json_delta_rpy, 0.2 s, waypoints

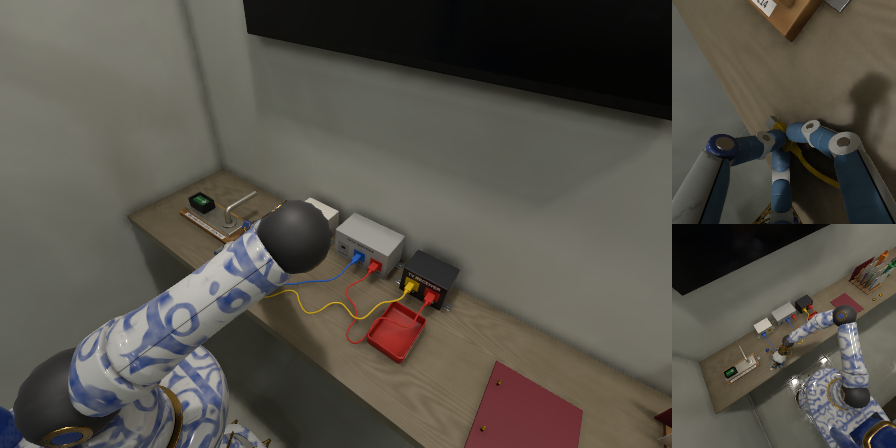R 417 251 18, -13 61 -78, 17 -76 -63, 7, tips 0 -7 143, 13 4 146, -14 4 146. Base. Camera 127 -352 705, 61 45 -65, 62 -79 2

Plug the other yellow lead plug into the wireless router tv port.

{"arm": {"position": {"x": 0.2, "y": 0.1, "z": 0.2}, "grip": 0.06, "thumb": {"thumb_x": 0.0, "thumb_y": 13.7, "thumb_z": -8.5}, "index": {"index_x": -27.4, "index_y": -12.5, "index_z": -18.5}, "middle": {"middle_x": 26.6, "middle_y": -11.4, "middle_z": -17.6}}, "base": {"forward": -0.2, "left": 0.1, "turn_left": 0.0}}
